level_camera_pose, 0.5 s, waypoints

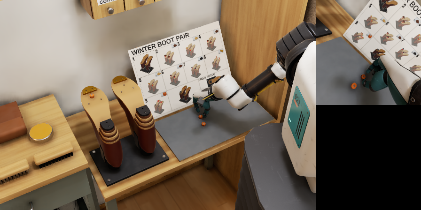R 125 1132 1171, 0 100 0, -61 0 79, 12, tips 15 28 125, 15 66 126, 6 44 75, -10 40 66, -22 39 60. Base. Camera 1912, -3 68 73, 100 4 0
R531783543500600500439500579012t500500500i500500500m500500500r500500500l500500500 B500500500

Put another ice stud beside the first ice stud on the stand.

R531783543500600500439500580012l501500500
